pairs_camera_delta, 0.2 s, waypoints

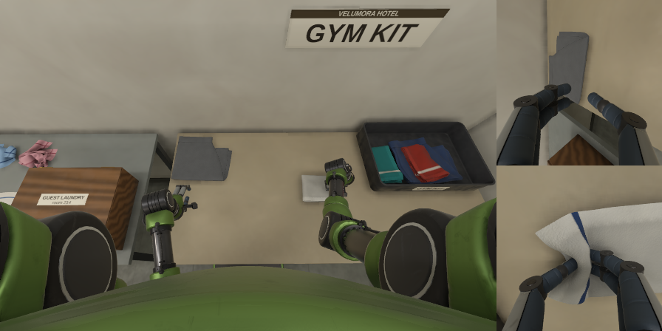R 429 110 1061, -1 43 90, -100 0 -1, 11, tips 0 -10 143, 12 19 146, -12 18 146. L -259 120 878, 7 -28 96, 1 96 28, 25, tips 0 21 145, 12 -20 147, -12 -20 146. Base. Head 0 64. Camera 1028, 0 -44 -90

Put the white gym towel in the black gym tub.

R: position x=-1 y=-1 z=-5 rotation rx=-0.1 ry=-0.9 rz=+0.4 grip=-11 thumb thumb_x=+0 thumb_y=+25 thumb_z=-15 index index_x=+0 index_y=-24 index_z=-10 middle middle_x=+0 middle_y=-25 middle_z=-11 | L: position x=+0 y=+0 z=+0 grip=-1 thumb thumb_x=+0 thumb_y=+0 thumb_z=+0 index index_x=+0 index_y=+0 index_z=+0 middle middle_x=+0 middle_y=+0 middle_z=+0 | base forward=+0 left=+0 turn_left=+0.0
